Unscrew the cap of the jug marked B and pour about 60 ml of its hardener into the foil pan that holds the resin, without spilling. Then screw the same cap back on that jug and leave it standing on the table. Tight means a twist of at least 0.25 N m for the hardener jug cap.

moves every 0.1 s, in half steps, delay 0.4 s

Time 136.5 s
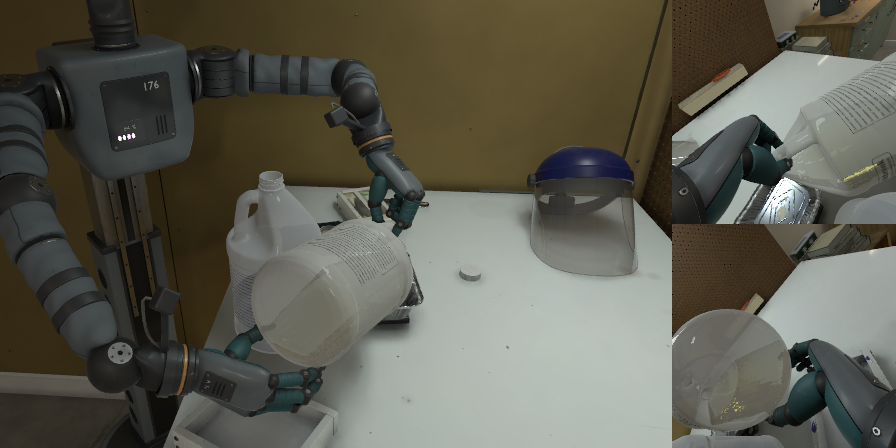C529 R486628393556523580575527439073t514503624i521590625m504590625r488591622l473592608e398583413 L520612442479595475415496553000t515459622i517451622m506455563r490457555l478458551e506573536

R497498508
hold
hold
Rt510501500
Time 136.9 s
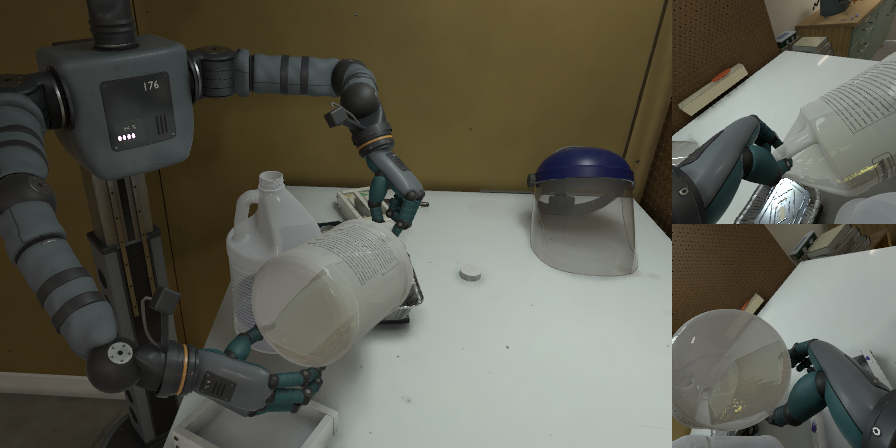C529 R486628393556523580575527440072t515503624i521591625m504590625r488591622l473592608e398583413 L520612442480595475415496553000t515459622i517451622m506455563r490457555l478458551e506573536

hold
Rt510501501
Rt510501501
Rt510502501
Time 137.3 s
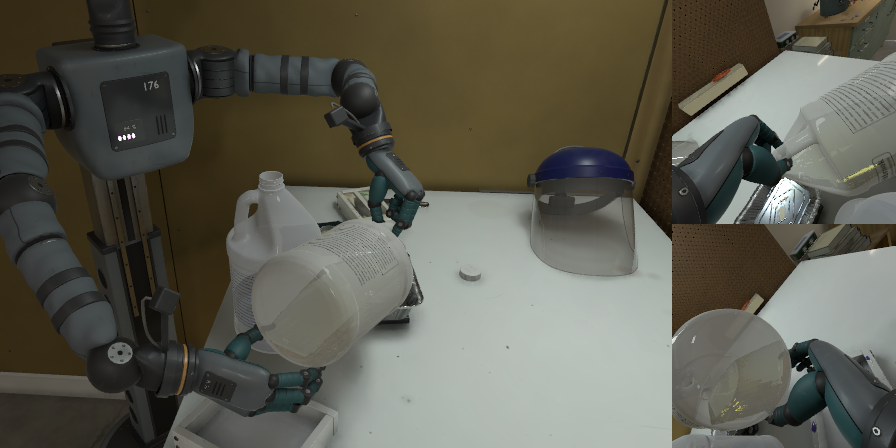C529 R486628394556523580575527440072t515503624i521591625m504590625r488591622l473592608e398583413 L520612442479595475415496553000t515459622i517451622m506455563r490457555l478458551e506573536

hold
hold
Rt510501500i500498501 L491484493507502491500
L489472491512502487500
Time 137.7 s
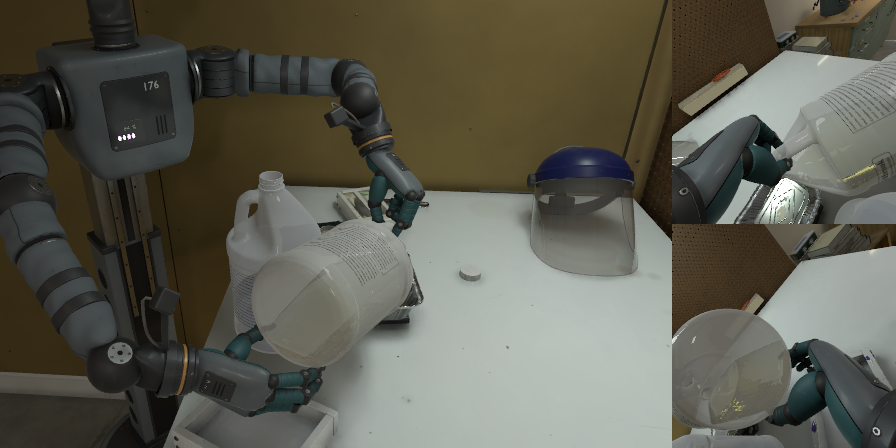C529 R486628394556523580575527440072t515503625i521591625m504590625r488591622l473592608e398583413 L520612442479595475415496553000t515459622i517451622m506455563r490457555l478458551e506573536

L485468488514502488500
Rt509500500 L485470488513502490500
L487476490511504489500
Rt509500500 L489482493
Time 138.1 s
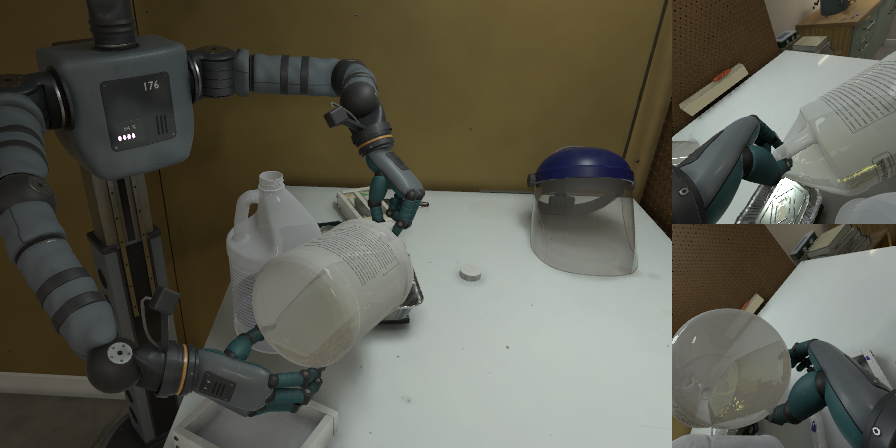C529 R486628394556523580575527440071t515504625i521591625m504590625r488591622l473592608e398583413 L520610442482596477415496553000t515459622i517451622m506455563r490457555l478458551e507571534

L491488493505502493500
Rt509499500 L491488495507502493500
hold
Ri501499499
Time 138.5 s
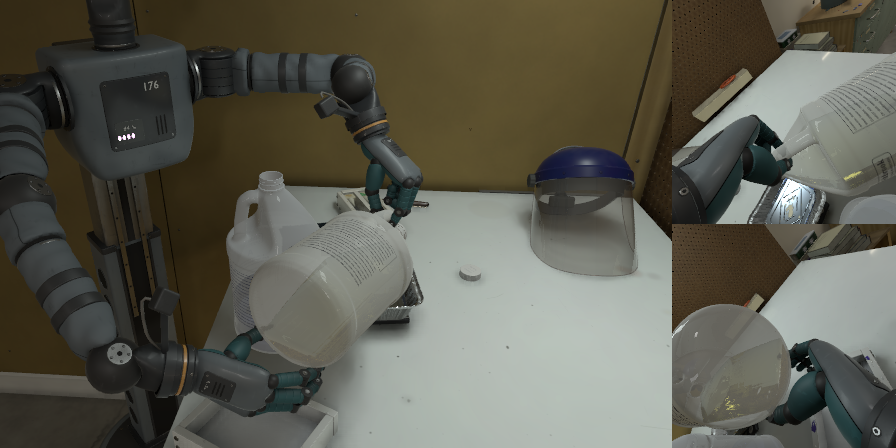C529 R486628393556523580575527440071t515504625i521590626m504590625r488591622l473592608e398583413 L519605441486598484415496553000t515459622i517451622m506455563r490457555l478458551e507569530

hold
hold
Ri500501500
Rt509499500
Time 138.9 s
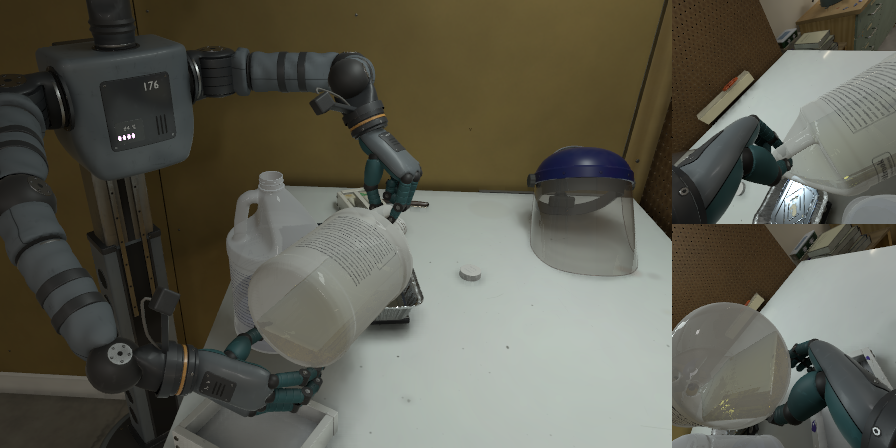C529 R486628394556523580575527440072t515503624i521590626m504590625r488591622l473592608e398583413 L519603440487598487415496553000t515459622i517451622m506455563r490457555l478458551e506568528

hold
hold
hold
hold
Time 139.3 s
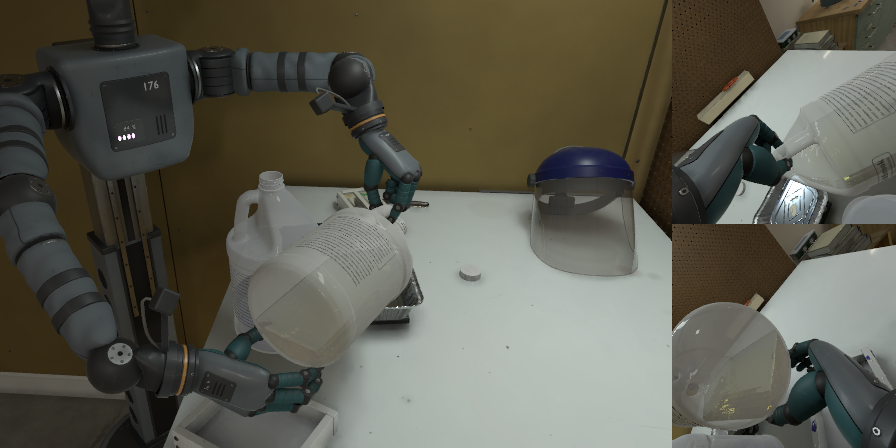C529 R486628394556523580575527440072t515503624i521589625m504590625r488591622l473592608e398583413 L519603440487598487415496553000t515459622i517451622m506455563r490457555l478458551e506568528

hold
Ri500501500
hold
L494506499498502498500
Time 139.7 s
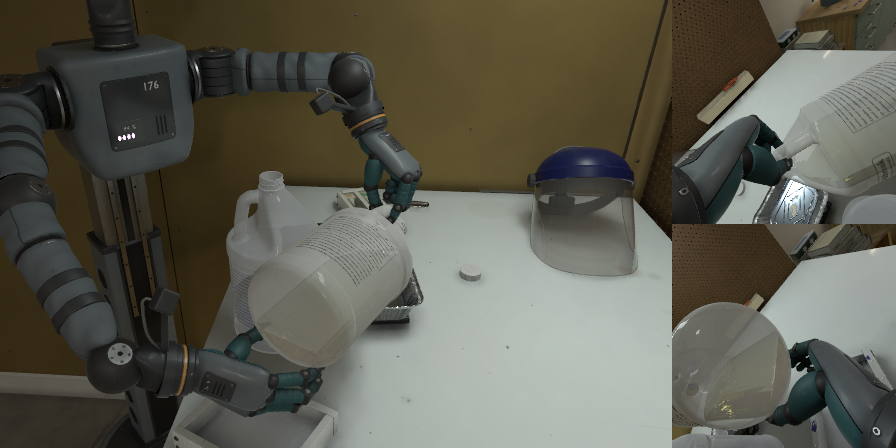C529 R486628394556523580575527440072t515503624i521590625m504590625r488591622l473592608e398583413 L519603440487598487415496553000t515459622i517451622m506455563r490457555l478458551e506568528

L496516502494502499500
Rt509499500 L496520503494502501500
Ri501500501 L496520503494502501500
L496518503494502501500
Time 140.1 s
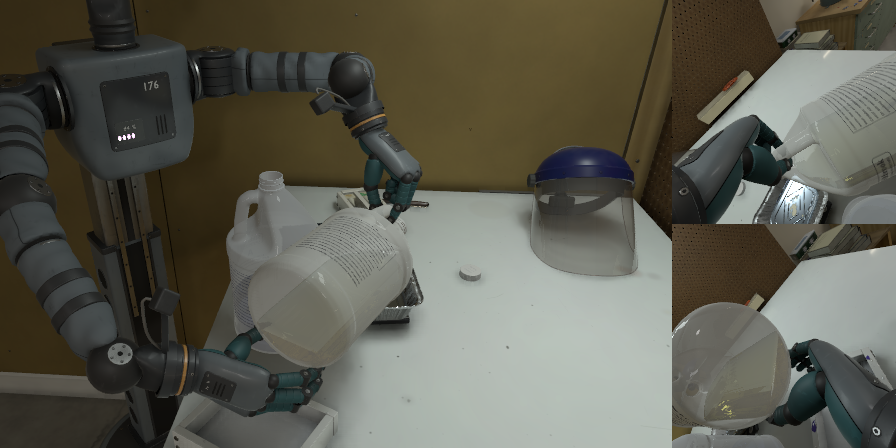C529 R486628394556523580575527440073t515503624i521591625m504590625r488591622l473592608e398583413 L519604440487598486415496553000t515459622i517451622m506455563r490457555l478458551e506568528

L496516502494502499500
Ri501498500 L494514499496502500500
L494510499496502498500
L494508499496502498500
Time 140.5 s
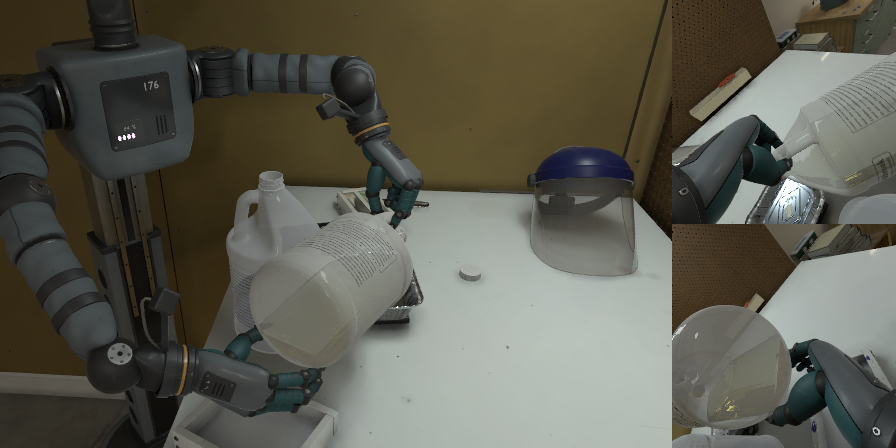C529 R486628394556523580575527440073t515503624i521592625m504590625r488591622l473592608e398583413 L520608441483597481415496553000t515459622i517451622m506455563r490457555l478458551e507570532

Ri500498500 L494506497498502498500
L492504497
Ri500498500
Ri500498500
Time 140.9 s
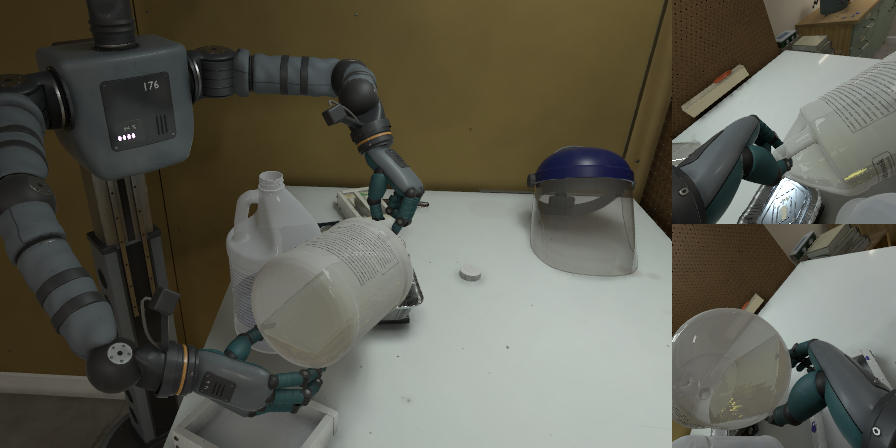C529 R486628393556523579575527439073t515503624i521592626m504590625r488591622l473592608e398583413 L520611442481595477415496553000t515459622i517451622m506455563r490457555l478458551e507573535

hold
hold
hold
hold
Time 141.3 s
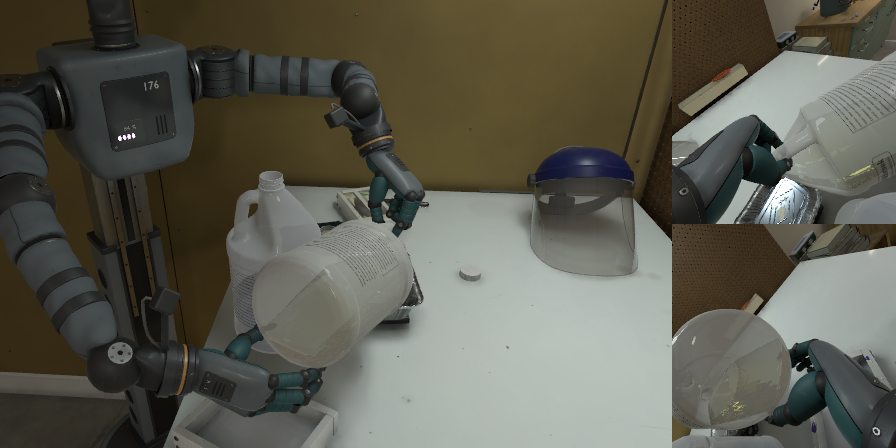C529 R486628393556523579575527439073t515503624i521591625m504590625r488591622l473592608e398583413 L520612442480595475415496553000t515459622i517451622m506455563r490457555l478458551e506573536

Rt508499500
hold
hold
hold
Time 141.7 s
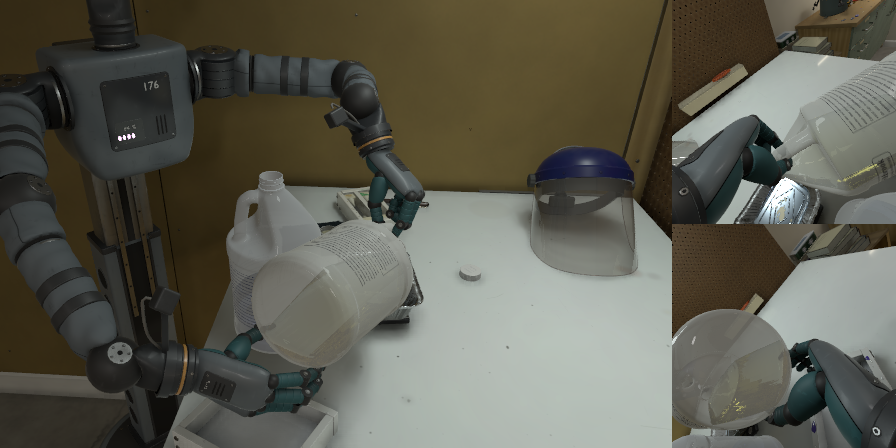C529 R486628393556523579575527439073t515503624i521591625m504590625r488591622l473592608e398583413 L520612442480595475415496553000t515459622i517451622m506455563r490457555l478458551e506573536

Ri501499500
Rt508500500
hold
hold
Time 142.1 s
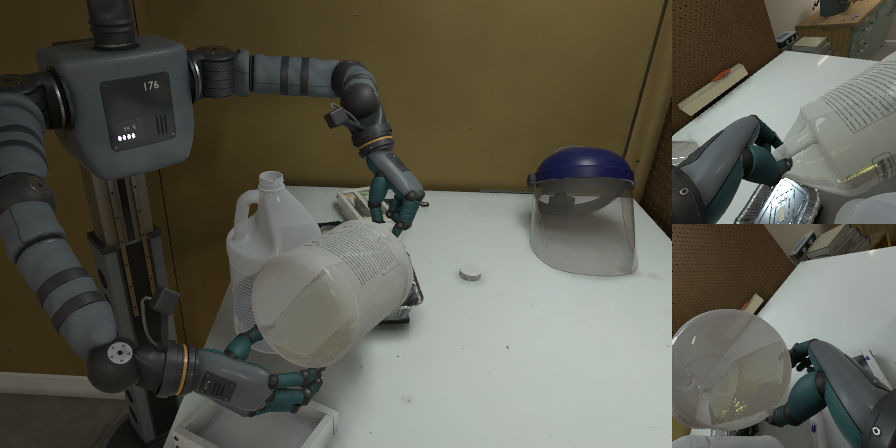C529 R486628393556523579575527439073t515502624i521590625m504590625r488591622l473592608e398583413 L520612442480595475415496553000t515459622i517451622m506455563r490457555l478458551e506573536

hold
hold
Rt508500500
hold
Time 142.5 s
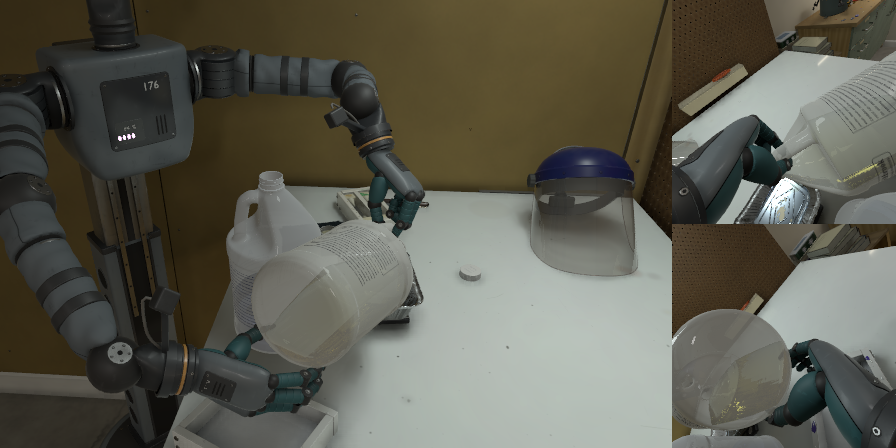C529 R486628393556523579575527439073t515503624i521591625m504590625r488591622l473592608e398583413 L520612442480595475415496553000t515459622i517451622m506455563r490457555l478458551e506573536

hold
Rt508501501
hold
Ri500498501
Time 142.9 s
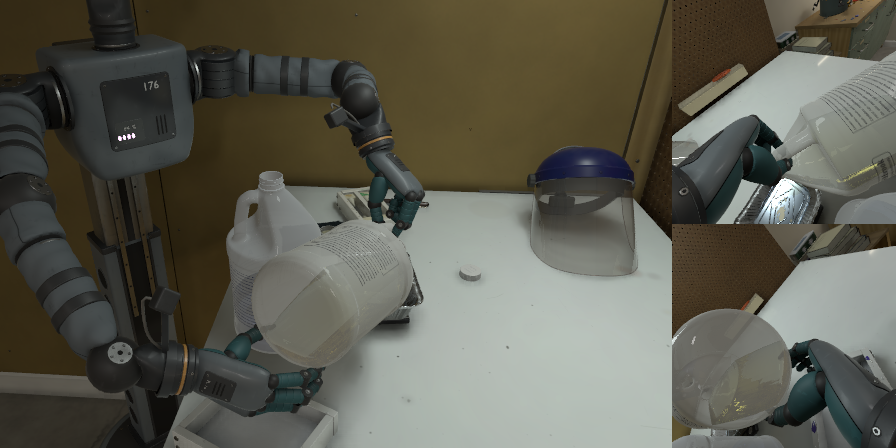C529 R486628393556523579575527439073t515503624i521591625m504590625r488591622l473592608e398583413 L520612442480595475415496553000t515459622i517451622m506455563r490457555l478458551e506573536

hold
hold
hold
hold
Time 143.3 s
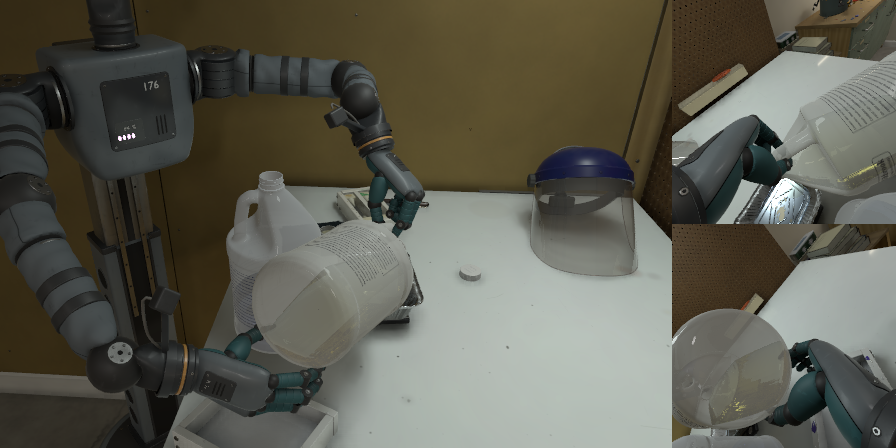C529 R486628393556523580575527439073t515503625i521591625m504590625r488591622l473592608e398583413 L520612442480595475415496553000t515459622i517451622m506455563r490457555l478458551e506573536

Ri501497500
Rt508501500
L491490495505502493500
Ri501497500 L489478493509502491500
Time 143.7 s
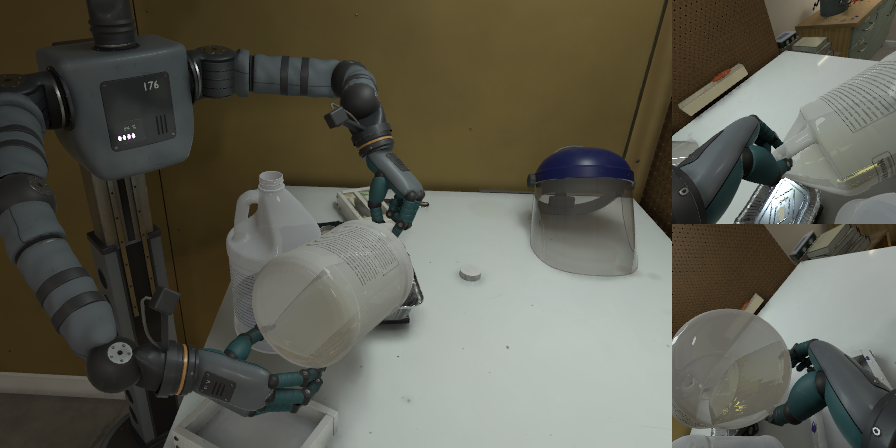C529 R486628393556523580575527439073t515503625i521592626m504590625r488591622l473592608e398583413 L520612442480595475415496553000t515459622i517451622m506455563r490457555l478458551e506573536

L487468490511502489500
Rt508501500 L487466488514502488500
L487472488514502488500
L489480491509502491500
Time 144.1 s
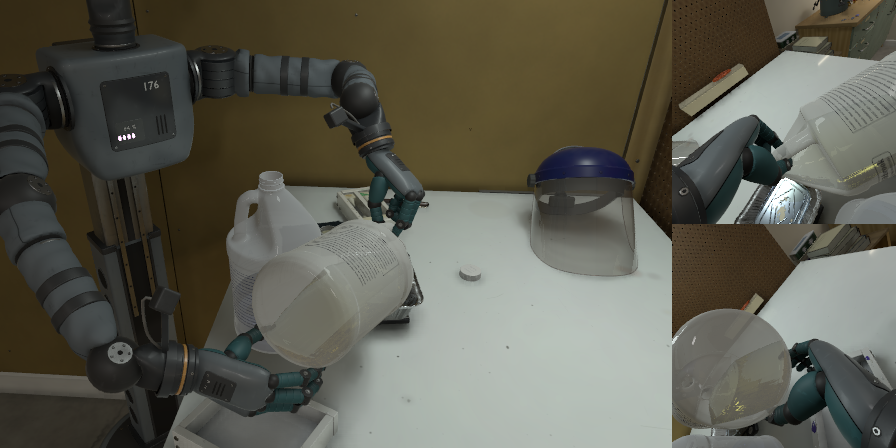C529 R486628393556523580575527439073t515503625i521591625m504590625r488591622l473592608e398583413 L520611442481595476415496553000t515459622i517451622m506455563r490457555l478458551e507572534

L491486493507504493500
L491488495507502493500
Ri500498500 L490490497
Rt508500500
